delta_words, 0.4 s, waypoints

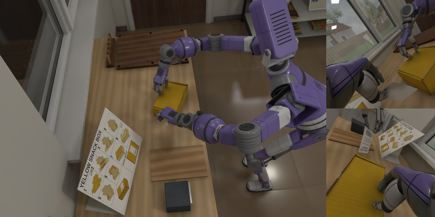R -92 1338 1152, 7 100 0, -55 3 -83, 27, tips 15 26 124, 21 68 125, 4 68 125, -12 69 121. L -75 1266 890, -29 93 25, 70 38 -60, 21, tips 15 -29 124, 21 -65 125, 4 -65 125, -13 -65 121. Base. Camera 1429, -6 80 60, 100 7 0

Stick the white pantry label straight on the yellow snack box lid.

R right 1 down 9 away 1 tipright 1 open 7t500500500i500500500m499514505r500500500 L left 2 down 2 away 1 tipaway 0t500500500i500500500m500500500r500500500 B500500500
